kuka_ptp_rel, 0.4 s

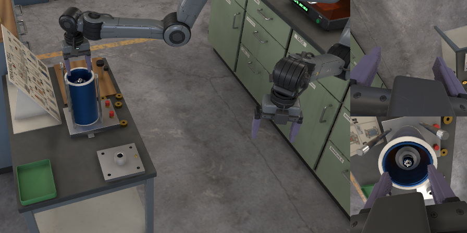R joints 1 17 80 81 16 -99 56, 88 -734 269, 0 0 -100, -46 89 0, 65. L joints 24 -12 -38 89 13 -115 28, 461 -55 392, 0 0 -100, 0 -100 0, 94. Torso joints 646. Base. Camera 1310 -266 1191, -74 -6 -67, -11 99 4

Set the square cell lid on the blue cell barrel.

R: PTP_REL {A1 -1.23, A2 -6.52, A3 -7.39, A4 12.81, A5 -0.90, A6 -5.83, A7 8.78}
R: GRIP(68.2)
L: PTP_REL {A1 -0.01, A2 -0.01, A3 0.00, A4 -0.06, A5 0.00, A6 0.07, A7 0.00}
